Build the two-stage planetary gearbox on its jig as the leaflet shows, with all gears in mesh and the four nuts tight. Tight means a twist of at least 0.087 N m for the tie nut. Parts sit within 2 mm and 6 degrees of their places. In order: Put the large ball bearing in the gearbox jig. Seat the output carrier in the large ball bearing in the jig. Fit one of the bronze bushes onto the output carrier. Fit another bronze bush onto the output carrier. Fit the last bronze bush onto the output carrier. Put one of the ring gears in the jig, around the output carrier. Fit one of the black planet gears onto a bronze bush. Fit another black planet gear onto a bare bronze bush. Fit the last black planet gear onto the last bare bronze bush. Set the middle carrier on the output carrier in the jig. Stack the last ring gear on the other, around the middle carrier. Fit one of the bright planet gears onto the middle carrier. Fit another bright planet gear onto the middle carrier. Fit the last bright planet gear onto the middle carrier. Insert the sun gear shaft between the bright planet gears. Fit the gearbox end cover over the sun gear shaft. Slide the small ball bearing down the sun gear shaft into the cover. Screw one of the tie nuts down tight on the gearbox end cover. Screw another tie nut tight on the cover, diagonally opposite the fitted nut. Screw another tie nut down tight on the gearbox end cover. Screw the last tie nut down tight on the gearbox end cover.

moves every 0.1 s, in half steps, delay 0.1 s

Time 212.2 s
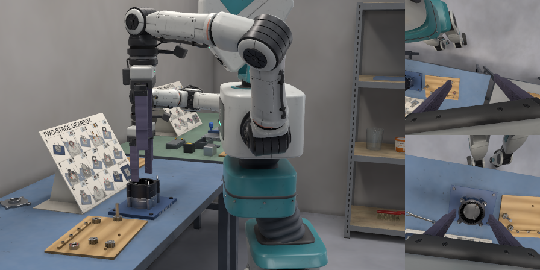C511 R448618679499600500472500404098e484564742 L468564549500600500504500400128e531506509

R450494434500470500460
R441512426500468500460
R441520423500466500500
R440522420499464502500
R440522420498466503463
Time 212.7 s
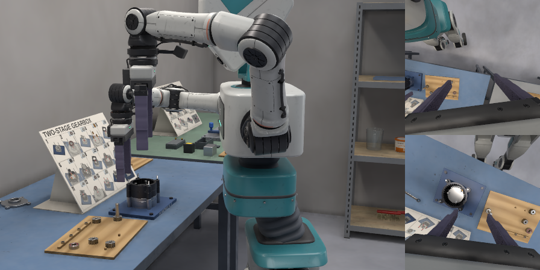C511 R433618660501600500501500400066e468564722 L468564549500600500504500400128e531506508

R441522423498466503500
R445532431501468503500
R455546442501472503500
R470562461499482502500
R485572483
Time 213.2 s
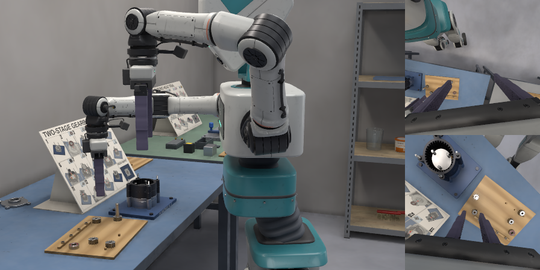C511 R419628642501600501530500405039e460567703 L468564549500600500504500400128e531506508

R494558494
R497536501
R500516500
hold
hold
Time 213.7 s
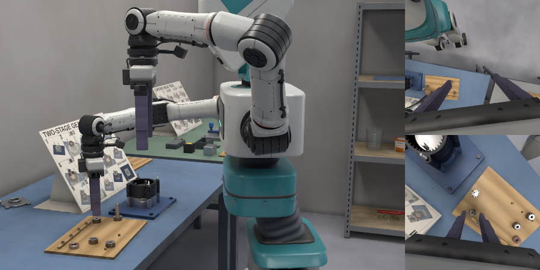C511 R418639641500600500531500405039e460571703 L468564549500600500504500400128e531506508

hold
R500508500
R502514501500498500500
R502518501
R502520501
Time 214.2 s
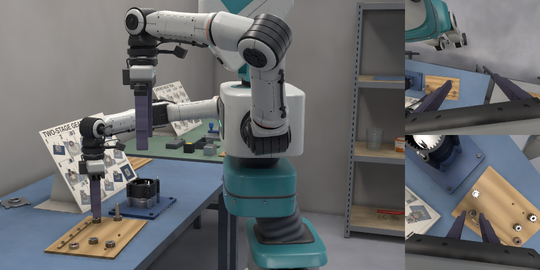C511 R418640641500600500532500405039e461572703 L468564549500600500504500400128e531506508

R500518500
R500512500
R500506500
hold
R500500500500500500460
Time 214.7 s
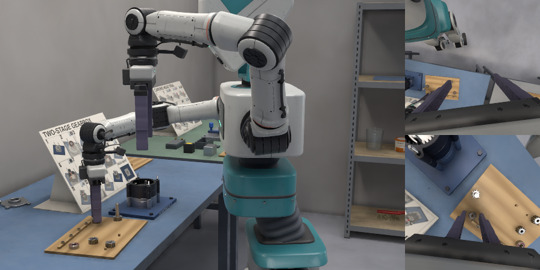C511 R418644641500600500532500405039e461574703 L468564549500600500504500400128e531506508

hold
hold
hold
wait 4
R500490500
R500476500
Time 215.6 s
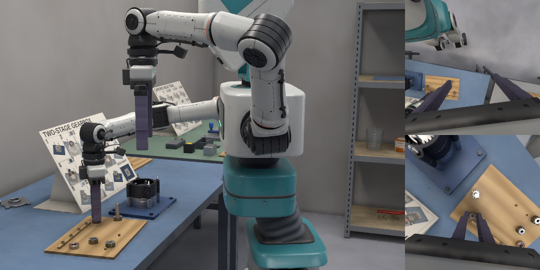C511 R418644641500600500532500405025e461574703 L468564549500600500504500400128e531506508

R500456500
R502438504
R511422517500502500500
R522416531500506500500
R538432556500514500500
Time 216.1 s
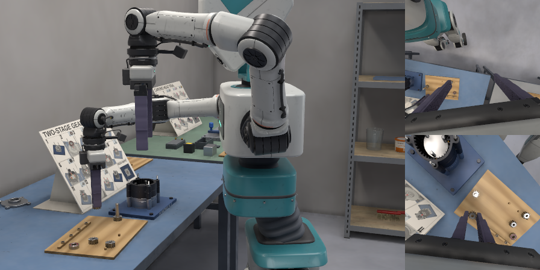C511 R419630642500600500531500405025e461568705 L468564549500600500504500400128e531506508

R552452574501520498500
R558470583499522497500
R558478586499524497500
R562480588501524498500
R561480586501522498500
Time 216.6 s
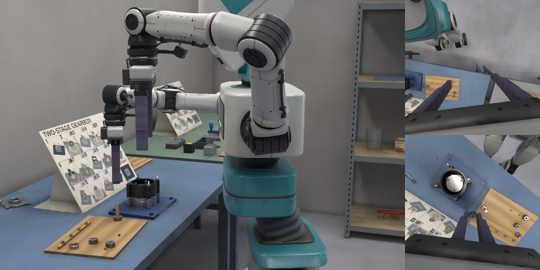C511 R433617662499600499514500401025e470563726 L468564549500600500504500400128e531506508

R561480586502522497500
R559484584501522496500
R548510570499518497500
R535536552501514498500
R517542528
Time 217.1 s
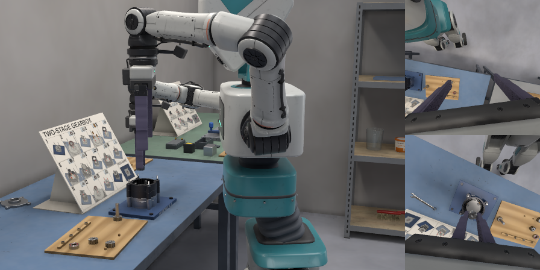C511 R450615685499600500493500400025e492563747 L469564549500600500504500400128e531506508

R504532508
R500518500500500500500
hold
hold
hold
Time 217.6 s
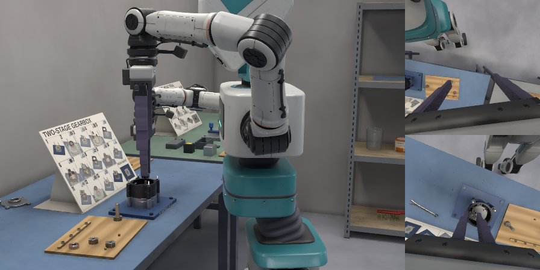C511 R451621687500600500491500400025e493565748 L468564549500600500504500400128e531506508

R500504500500502500500
R500508500500504500500
R500508500
R500508500
R500508500
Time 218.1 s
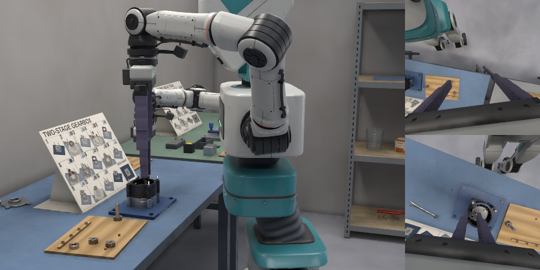C511 R451623687500600500489500401025e493565748 L468564549500600500504500400128e531506508

R500508500
hold
hold
hold
R500502500500496500500
R500506500500492500500
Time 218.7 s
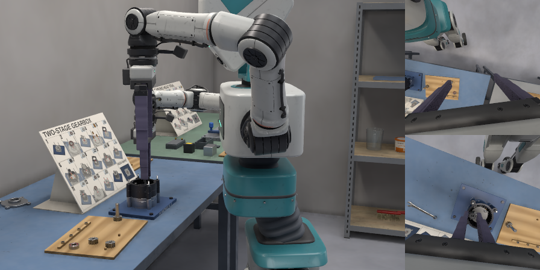C511 R451624687500600500489500401025e494566748 L468564549500600500504500400128e531506508

R503508499500492500500
R503506499500492500510
R500504500500496500507
hold
R500500500500500500500
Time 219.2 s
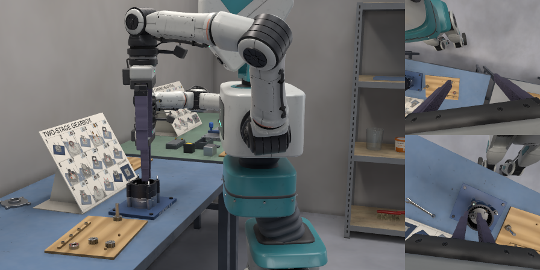C511 R451626687500600500495500400025e494566749 L468564549500600500504500400128e531506508

hold
hold
hold
hold
R500488500
R499474497
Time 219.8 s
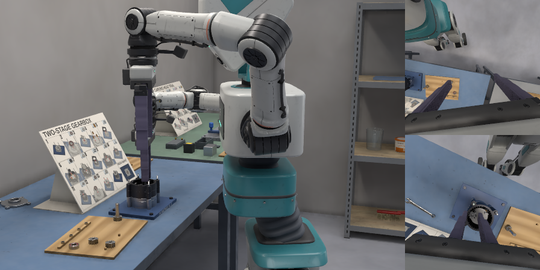C511 R451625687500600500495500400032e494566749 L468564549500600500504500400128e531506508

R495462482e478484486
R489458462500498500508e462478475
R481478435500496500500
R473506413500496500500
R472520405500494500500
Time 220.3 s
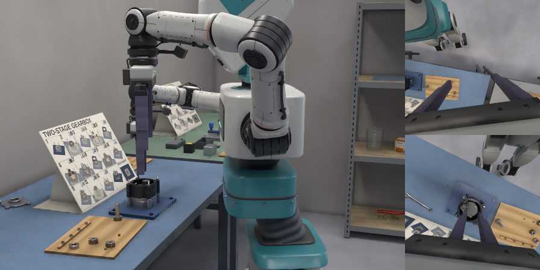C511 R448618676500600500497500400032e486563743 L468564549500600500504500400128e531507509

R472522405
R472522405500496500500
R472522405500494500500
R472522405499494502500
R472520405
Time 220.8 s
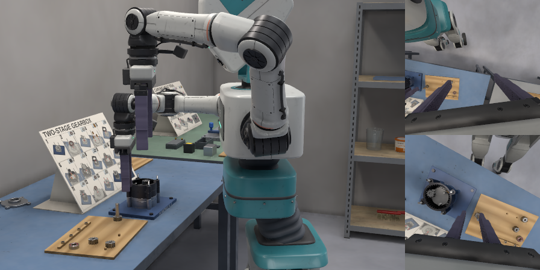C511 R439624647500600501503501400040e465566716 L468564549500600500504500400128e531507509

R472520405497496501500
R472520405497494501500
R470522406499494502500
R470522406
R470520406498496503500
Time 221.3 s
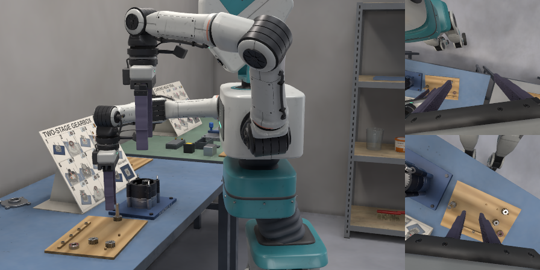C511 R432630624501600501506501400040e458568696 L468564549500600500504500400128e531507509

R470520406498494503500
R473522413
R478524428499496502500
R485526457
R491524485
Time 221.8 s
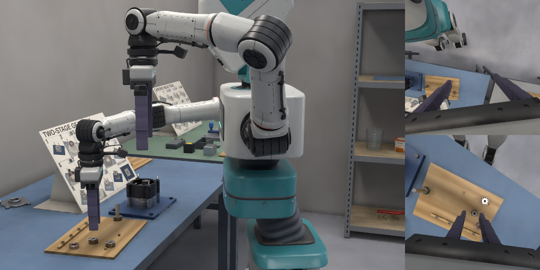C511 R425637601500600501510501401040e459569667 L468564548500600500504500400128e531507509

R496516499
hold
hold
hold
R500506500
R500514500500498500500
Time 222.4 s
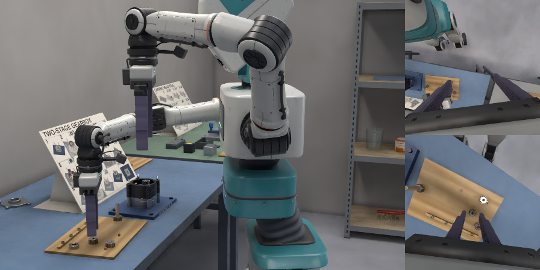C511 R424639601500600500510500401040e459570667 L468564549500600500504500400128e531507509

R500520500
R500520500500498500500
R500518500
R500512500
hold
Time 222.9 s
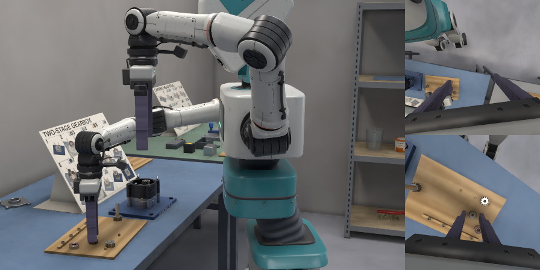C511 R424644601500600500512500401040e460573667 L468564549500600500504500400128e531507509

hold
R500500500500500500460
hold
hold
hold
hold
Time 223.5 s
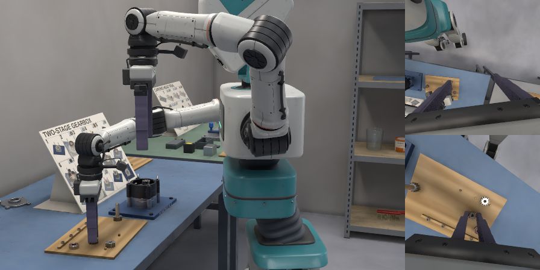C511 R424644601500600500512500401025e460573667 L468564549500600500504500400128e531507509

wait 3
R500490500
R500478500
R501462503
R502450511
R510450543500494500500
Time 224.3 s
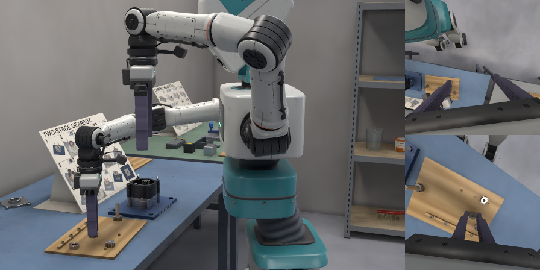C511 R425636602499600500512500401025e459569669 L468564549500600500504500400128e531507509

R517458576500490500500
R520466594499490497500
R520470597499488497500
R523474596502488497500
R523474596504488498500
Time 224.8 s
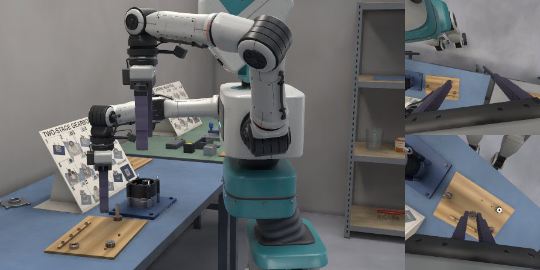C511 R430627623499600499521499402025e458566690 L468564549500600500504500400128e531507509

R523474596501488498500
R522472598501488498500
R522472598501488498500
R523472596501488498500
R523474596501490498500
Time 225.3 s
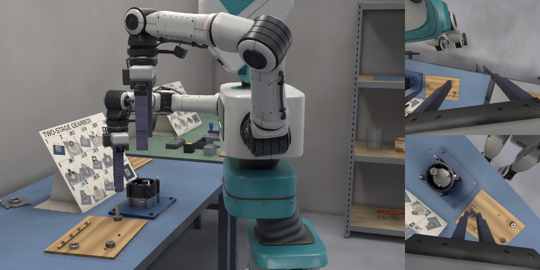C511 R437619652499600499533500406025e467563720 L468564549500600500504500400128e531507509

R522474598501490498500
R522474598501488498500
R522478594501488498500
R517504576503490499500
R512532551503494499500
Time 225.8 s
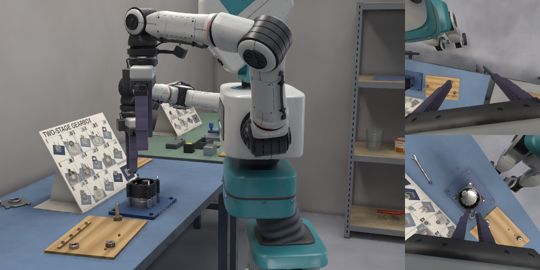C511 R442613675499600499542500409025e479562737 L468564549500600500504500400128e531507509

R507540526501498498500
R502532508
R500518500
hold
hold
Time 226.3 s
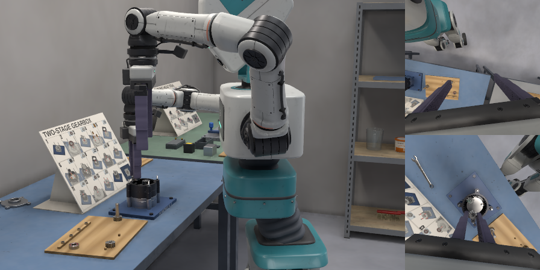C511 R444621680500600500543500410025e484565742 L468564549500600500504500400128e531507509

hold
R500502500
R499506502500502500500
R499508502
R500508500500502500500
R500508500
R500508500
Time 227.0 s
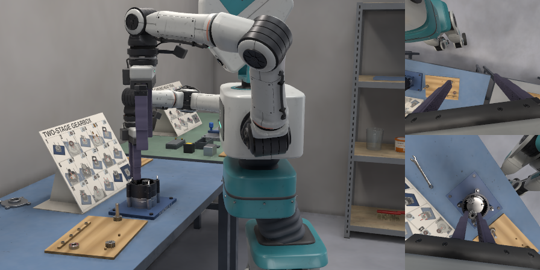C511 R444623680500600500542500409025e485565742 L468564549500600500504500400128e531507509

hold
R501502498
hold
hold
R500502500500498500500
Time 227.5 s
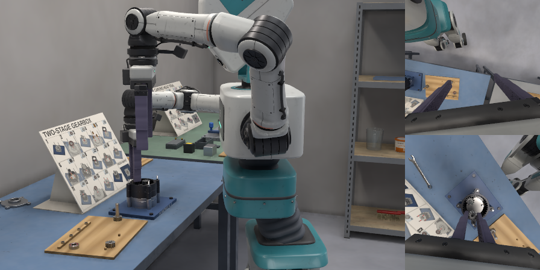C511 R444624680500600500542500409025e485566742 L468564549500600500504500400128e531507509

R500506500500496500500
R500508500500494500500
R500508500500494500510
R500504500500496500507
hold
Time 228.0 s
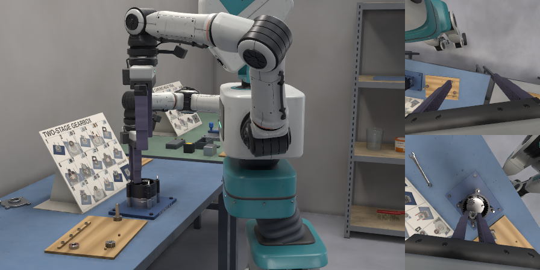C511 R444625680500600500546500411025e485566742 L468564549500600500504500400128e531507509

hold
hold
hold
hold
hold
R500488500
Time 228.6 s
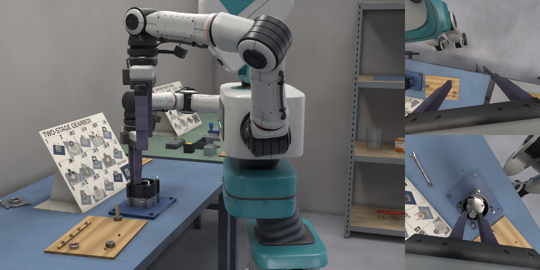C511 R444625680500600500546500411032e485567742 L468564549500600500504500400128e531507509

R501476498
R498460484500504500500
R497454465500510500508
R496476437500518500500
R495502413500526500500e446492441
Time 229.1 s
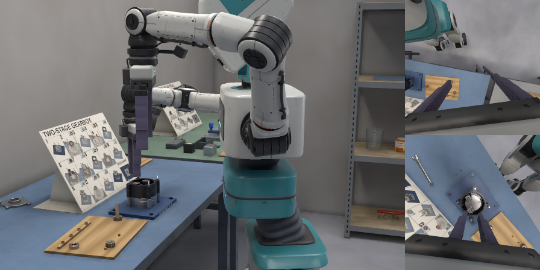C511 R443617674500600500541500409032e479564737 L468564549500600500504500400128e531507509

R494516403500530500500
R494516400500530500500
R495518401500528500500
R494516403499528502500
R493516402497530501500
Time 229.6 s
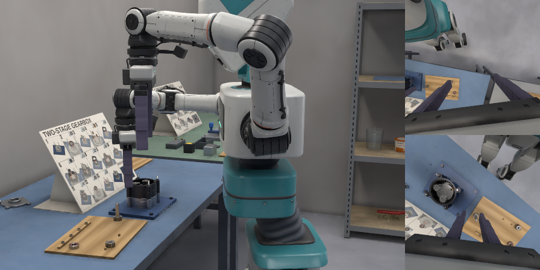C511 R441621650500600501518501402040e466564720 L468564549500600500504500400128e531506509

R494516400497530501500
R494516400499528502500
R495516401499528502500
R494516403499528502500
R493518402499528502500
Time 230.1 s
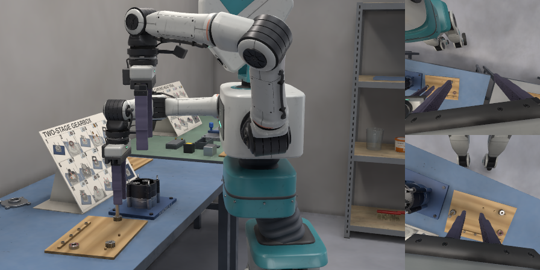C511 R439625620500600501487501401040e458566690 L468564549500600500504500400128e531506509

R493518402497530501500
R493520405497528501500
R496534426499520502500
R497548450499514502500
R496544476
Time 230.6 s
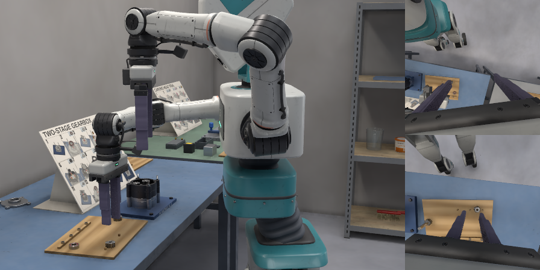C511 R438633597500600501464501407040e459569667 L468564549500600500504500400128e531506509

R497532493
R499516502
hold
hold
hold
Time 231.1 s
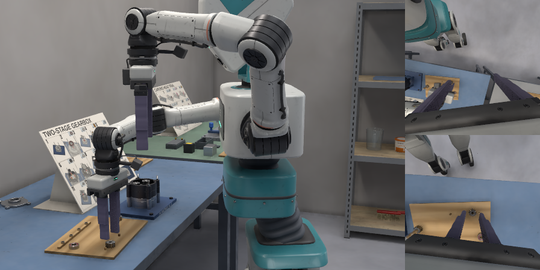C511 R437638595500600500462500407040e459571667 L468564549500600500504500400128e531506509

R498506499500502500500
R500514500
R500520500500502500500
R500520500
R500518500
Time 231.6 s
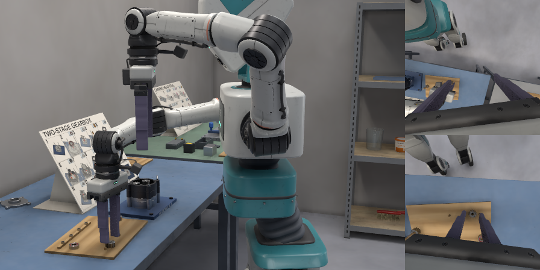C511 R437642595500600500461500408040e460573667 L468564549500600500504500400128e531506509

R500512500
R500506500
hold
R500500500500500500460
R500500500
hold
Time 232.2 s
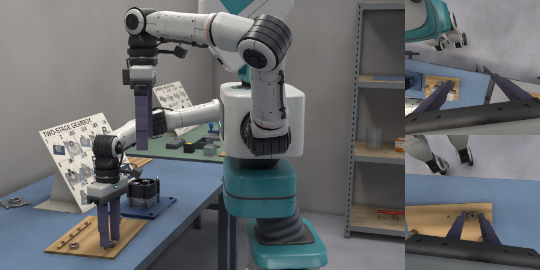C511 R437644595500600500461500408040e460574666 L468564549500600500504500400128e531506509

hold
hold
hold
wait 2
R500490500
R500478500
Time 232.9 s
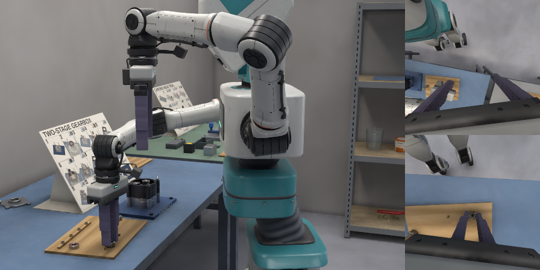C511 R437643595500600500461500408025e460573667 L468564549500600500504500400128e531506509

R501460506
R503448514
R508450546500504500500
R515460579500506500500
R517468595500506500500
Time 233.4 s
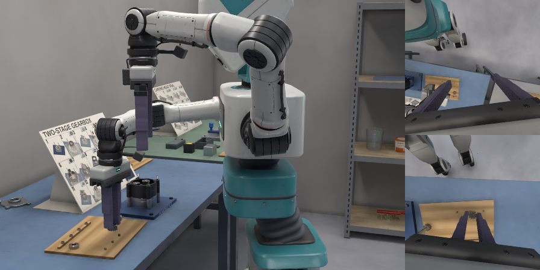C511 R439631604499600500459499409025e458568678 L468564549500600500504500400128e531506508

R519472599501506498500
R519472599502508497500
R518472600502508497500
R520474601501506498500
R520474601501506498500
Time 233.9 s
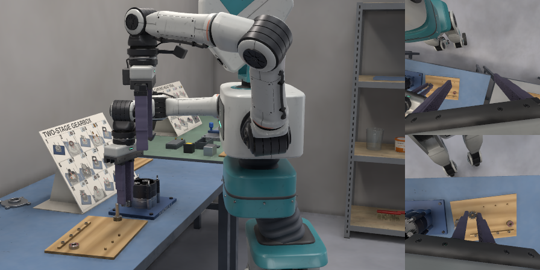C511 R444624629499600499453499412025e459566699 L468564549500600500504500400128e531506508

R519472599501506498500
R519474599501506498500
R518474600501506498500
R518472600501508498500
R519472599501508498500
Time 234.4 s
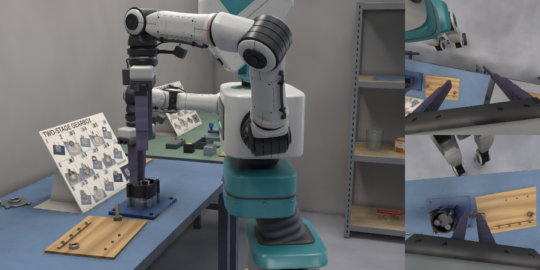C511 R449617656499600499448499414025e470563725 L468564549500600500504500400128e531506508

R518478596503506499500
R515506579503504499500
R510534557501504498500
R505540529
R501530510
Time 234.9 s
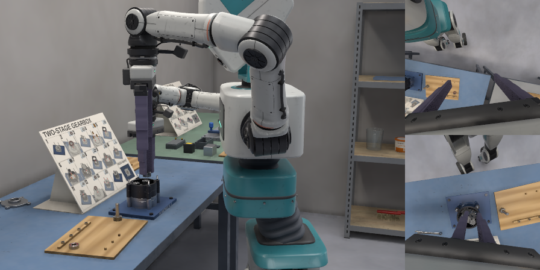C511 R454619677500600499444499417025e486564744 L468564549500600500504500400128e531506508

R500516500
hold
hold
hold
R500504500500498500500
R500508500
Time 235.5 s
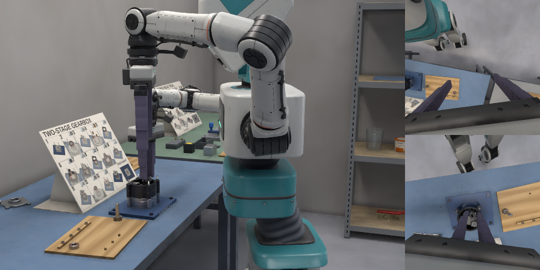C511 R454621677500600500444500417025e487565744 L468564549500600500504500400128e531506509

R500508500500498500500
R500508500
R500508500
R500508500
hold
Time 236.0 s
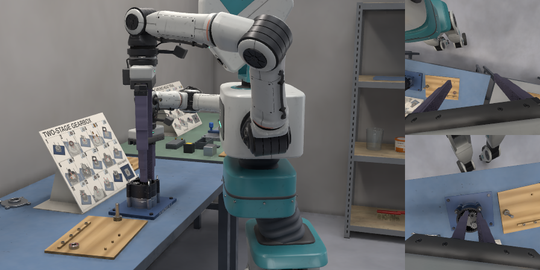C511 R454624677500600500445500416025e487566744 L468564549500600500504500400128e531506509

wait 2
R500502500
R500506500500498500500
R500508500
R500508500500500500510
R500504500500500500507
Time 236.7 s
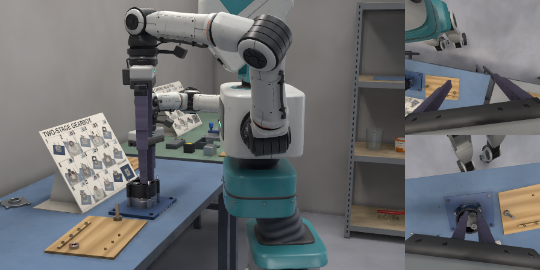C511 R454625677500600500446500416025e487567744 L468564549500600500504500400128e531506509

hold
hold
hold
hold
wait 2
R500488500
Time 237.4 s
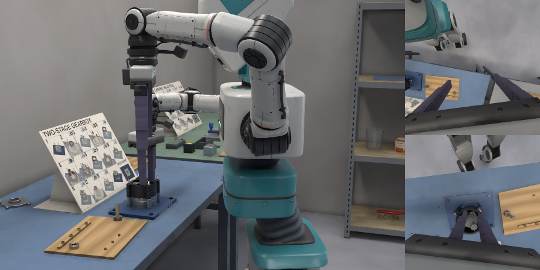C511 R454626677500600500446500416032e487567744 L468564549500600500504500400128e531506509

R498474496
R489462481500496500500
R476462463500494500497
R463486440501490498500
R452514423500488500500
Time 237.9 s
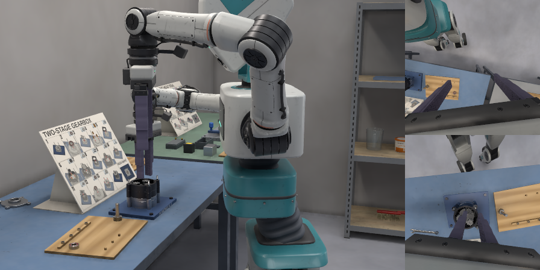C511 R450618671500600500449500414032e479565736 L468564549500600500504500400128e531506509

R448528416499488502500
R448530416499488502500
R451530422499488502500e455504423
R457530434499488502500
R473530461
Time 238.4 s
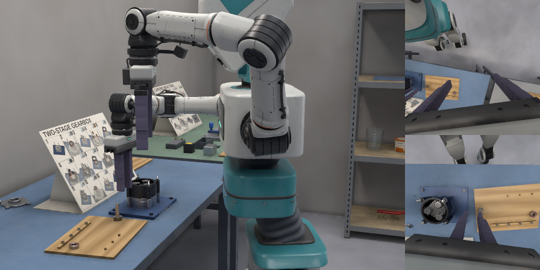C511 R436625649501600501459501409029e465567716 L468564549500600500504500400128e531506508

R488528485
R498516499
R500506500
hold
hold
